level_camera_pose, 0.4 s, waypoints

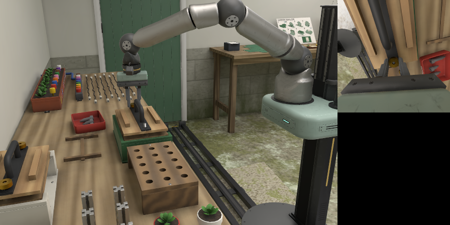R -142 368 1168, 0 100 0, -99 0 -12, 27. Camera 486, -1 33 94, 100 3 0
R464592542500600500401500488027

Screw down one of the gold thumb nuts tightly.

R464592542500600500426500567021
